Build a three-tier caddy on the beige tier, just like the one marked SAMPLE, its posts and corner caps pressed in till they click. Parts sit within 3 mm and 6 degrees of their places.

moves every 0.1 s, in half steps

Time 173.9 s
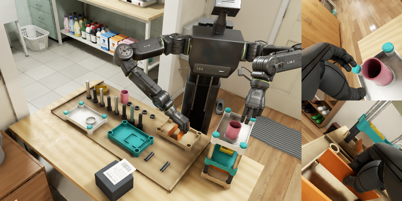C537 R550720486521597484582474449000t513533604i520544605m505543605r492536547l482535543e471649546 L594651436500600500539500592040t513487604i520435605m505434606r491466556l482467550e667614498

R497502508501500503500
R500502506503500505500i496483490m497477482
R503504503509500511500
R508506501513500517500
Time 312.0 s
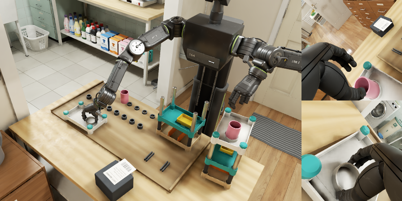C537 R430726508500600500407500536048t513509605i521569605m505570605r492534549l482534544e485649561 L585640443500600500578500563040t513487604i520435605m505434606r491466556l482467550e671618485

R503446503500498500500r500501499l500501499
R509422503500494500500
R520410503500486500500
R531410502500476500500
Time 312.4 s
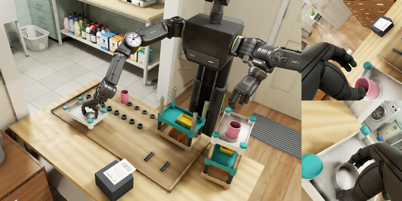C537 R432715508500600500405500533048t513509605i521569605m505570605r492534548l482535543e479639565 L585640443500600500578500563040t513487604i520435605m505434606r491466556l482467550e671618485

R540416501501468498500t503531492r500501499
R547422497503460499500
R552430496503456499500
R556438496502454501500
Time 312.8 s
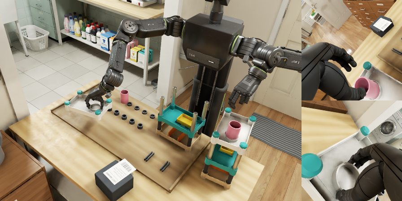C537 R439702507500600501401500511048t513509604i521569606m505570605r492535548l482535543e474626574 L585640444500600500578500563040t513487604i520435605m505434606r491466556l482467550e671618485

R556444496502454501500
R556448496502454501500
R556452496502454501500
R556456498502454501500
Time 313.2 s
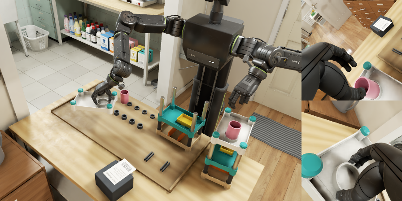C537 R449693506499600501401499483048t513509604i521569606m505570605r492535547l482535543e472619581 L585640444500600500578500563040t513487604i520435605m505434606r491466556l482467550e671618485

R554460497502454501500
R556462496503454499500
R554462495502454501500
R556464496500454500500e499476521
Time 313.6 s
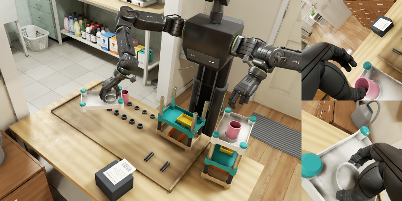C537 R459686505498600502410499456048t513509604i521569606m505570605r492535547l482535543e471615586 L585640444500600500578500563040t513487604i520435605m505434606r491466556l482467550e670618485

R556466498500454500500
R556468498500454500500
R556468498500454500500
R554470497502454501500
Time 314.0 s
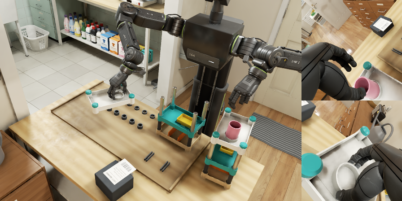C537 R469680504497600502427499432048t513509604i521569606m505570605r492535547l482535543e471612590 L585640444500600500578500563040t513487604i520435605m505434606r491466556l482467550e671618485

R554470495501454503500
R554470495499454502500e503484509
R556472496499454502500
R556474498500456500500
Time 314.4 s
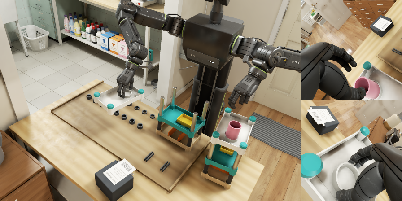C537 R479676503495600502449499414048t513509604i521569606m505570605r492535547l482535543e471609592 L585640443500600500578500563040t513487604i520435605m505434606r491466556l482467550e670618485

R556474498500456500500
R556474498500454500500
R554476497499454502500
R554476495499454502500
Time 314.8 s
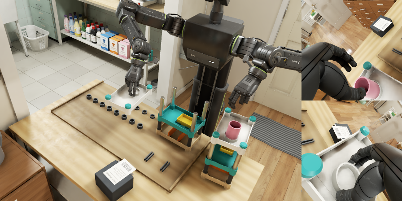C537 R488671502494600501474499403048t513509604i521569606m505570605r492535547l482535543e472608593 L585640444500600500578500563040t513487604i520435605m505434606r491466556l482467550e670618485

R556478498499454502500e506488496
R556478498498454499500
R556478498498454499500
R554478497498454499500
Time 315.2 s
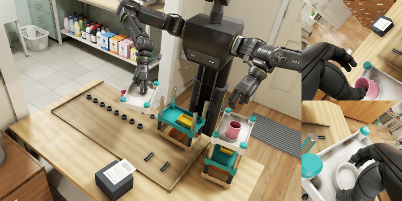C537 R498668501494600499503499400048t513509604i521569606m505570605r492535547l482535543e472606593 L585640443500600500578500563040t513487604i520435605m505434606r491466556l482467550e670618485

R554480497499456502500
R554480497499456502500
R556482498497454501500
R556482498498454499500
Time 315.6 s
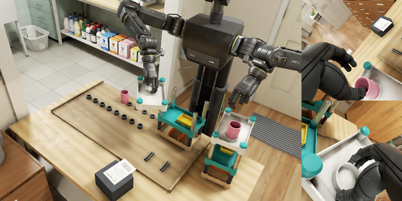C537 R508665500493600497530499405048t513509604i521569606m505570605r492535547l482535543e473607590 L585640443500600500578500563040t513487604i520435605m505434606r491466556l482467550e670618485

R556482498498454499500e504508476
R554484497498454499500
R554484497497454501500
R554486497497454501500
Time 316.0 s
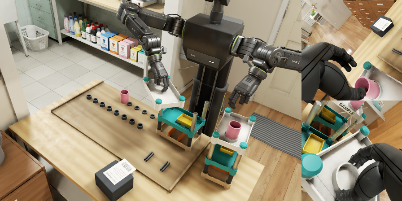C537 R518662498494600494556498417048t513509604i521569606m505570605r492535547l482535543e473608586 L585640443500600500578500563040t513487604i520435605m505434606r491466556l482467550e670618485

R556488498498454499500
R556490498498454499500
R554490497498454499500
R553492499498456499500e514518458
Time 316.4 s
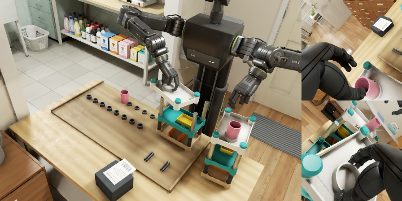C537 R527660497496600492577498436048t513509604i521569606m505570605r492535547l482535543e475612579 L585640443500600500578500563040t513487604i520435605m505434606r491466556l482467550e670618485

R551496498498458499500e516514459
R545500498498462499500
R534504499498470499500
R525510502498478499500
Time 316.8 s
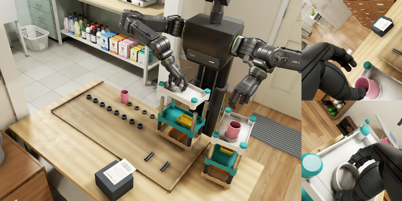C537 R536661496498600491590498456048t513509604i521569606m505570605r492535547l482535543e477615573 L585640443500600500578500563040t513487604i520435605m505434606r491466556l482467550e670618485

R516510503498486499500
hold
hold
hold
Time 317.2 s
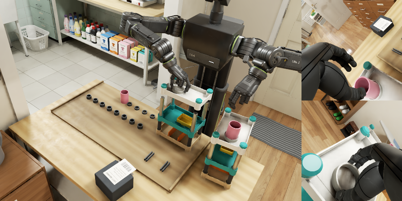C537 R538662496498599490593498462048t513509604i521569606m505570605r492535547l482535543e478617571 L585640443500600500578500563040t513487604i520435605m505434606r491466556l482467550e670618485

hold
hold
R499498504
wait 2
R496500505505502497500
R496502505512502496500
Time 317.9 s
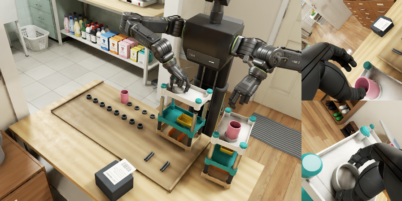C537 R538662497499600492592498461048t513509604i521569606m505570605r492535547l482535543e478617571 L585640443500600500578500563040t513487604i520435605m505434606r491466556l482467550e670618485

R496510505t503531493i497483497r500501499
R499518504506500496500
R501522504
R501522504
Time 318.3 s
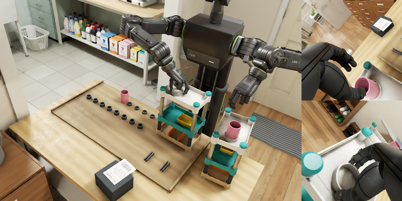C537 R537666497501600496592498461048t514509604i519569605m505570605r492536547l482535543e478619570 L585640443500600500578500563040t513487604i520435605m505434606r491466556l482467550e670618485

R501518504
R501516504
R499516504
R499516504
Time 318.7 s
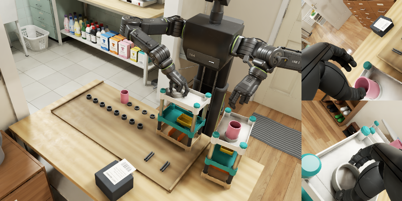C537 R538669497501600496592497461048t513509604i519569605m505570605r492536547l482535543e478621570 L585640443500600500578500563040t513487604i520435605m505434606r491466556l482467550e670618485

R499516504
R499512504
R499508504
hold
hold
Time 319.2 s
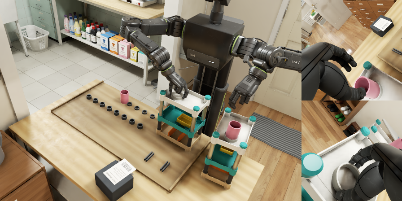C537 R538671497501600496592498461048t513509604i519569605m505570605r492536547l482535543e477622569 L585640444500600500578500563040t513487604i520435605m505434606r491466556l482467550e670618485

hold
R499502502500500500500t502524496i499488499m500489498
R499500502t500508500i500496500m500496500
Rt500499500i500501500m500501500
R499500504t500499500i500501500m500501500
Rt500499500i500502500m500502500
R499496504t500498500i500502500m500502500
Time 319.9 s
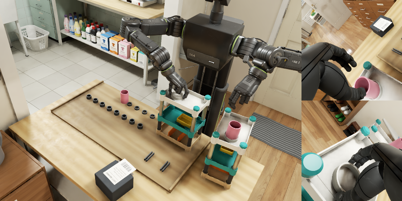C537 R537671497501600496592498461053t513506604i520572605m505573606r492536547l482535543e478622569 L585640443500600500578500563040t513487604i520435605m505434606r491466556l482467550e670618485

R499478504t500494500i499505500m500505500r500499501l500500501e501484503
R498458506t500490500i500510500m500510500l500500502
R492446512500502500500t500493500i500507500m500507500r500498505l501498504
R480448523500504500500t500497500i500503500m500502500r500499504l500499502
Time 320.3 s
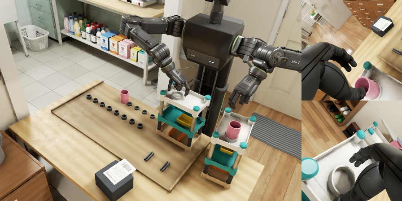C537 R537666497501600496592498461070t513498605i520581606m505581606r492535549l482534545e478619570 L585640443500600500578500563040t513487604i520435605m505434606r491466556l482467550e670618485

R458460543500510500500l501499504
R437478561502514501500t500501500r500500502l500499503e466490577
R419498576502518501500e459502598
R412516584502518501500r500500502e462510605
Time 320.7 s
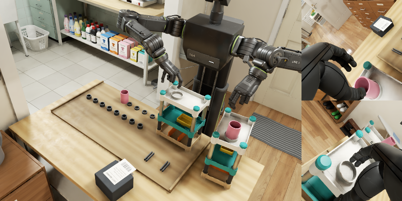C537 R527661506500600496589498454069t513498605i519581606m505580606r492534553l482533549e472617583 L585640443500600500578500563040t513487604i520435605m505434606r491466556l482467550e670618485

R410530586502518501500l500500501e464524612
R412538586503518499500r500500502e473528611
R412544584503518499500e481530614
R413548583502518501500
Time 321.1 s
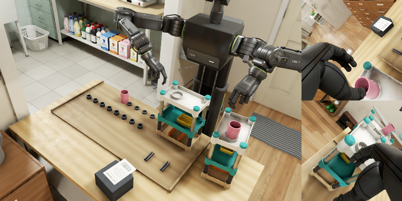C537 R511667521500600497583498444069t513498605i519581606m505580606r492534555l482533550e467621603 L585640444500600500578500563040t513487604i520435605m505434606r491466556l482467550e670618485

R416552581504518501500r500500501
R416556579504518501500
R418560580502518501500
R419562578502518501500
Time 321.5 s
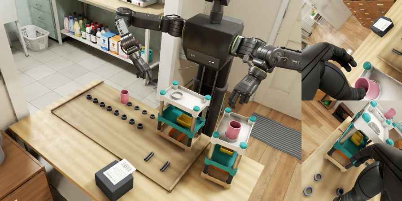C537 R496677535500600498576498435069t513498605i519581606m505580606r492534555l482533550e467628622 L585640444500600500578500563040t513487604i520435605m505434606r491466556l482467550e670618485

R421566577502518501500
R424568574502516501500
R426574570502516501500
R429578567502514501500
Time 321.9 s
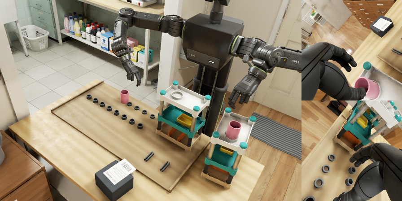C537 R482689548500600498569499428069t513498605i519581606m505580606r492534555l482533550e470633636 L585640444500600500578500563040t513487604i520435605m505434606r491466556l482467550e670618485

R437584561502514501500
R446586554502512501500
R462578538502508501500
R478562522
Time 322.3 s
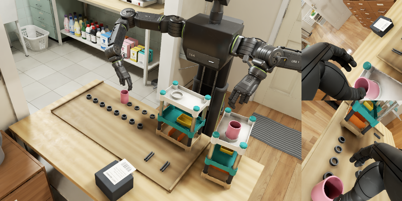C537 R472704557501600499564499423069t513498605i519581606m505580606r492534555l482533550e472636641 L585640444500600500578500563040t513487604i520435605m505434606r491466556l482467550e670618485

R492536510
R499514504499502502500
R501502503
hold
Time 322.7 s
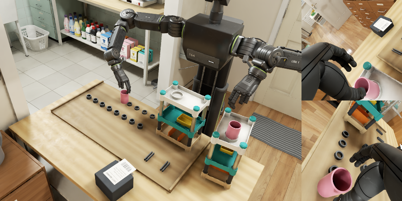C537 R471709558500600499563499422069t513498605i519581606m505580606r492534555l482533550e472637641 L585640444500600500578500563040t513487604i520435605m505434606r491466556l482467550e670618485

hold
hold
hold
R503498499
hold
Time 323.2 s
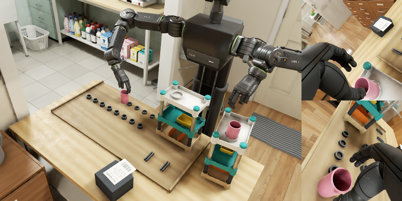C537 R471709558500600499562499422069t513498605i519581606m505580606r492534555l482533550e472637641 L585640444500600500578500563040t513487604i520435605m505434606r491466556l482467550e670618485

R503498499
hold
hold
R502512501502500501500t500503500i500498500m500498500
R504524501t500505500i500496500m500496500e491500482
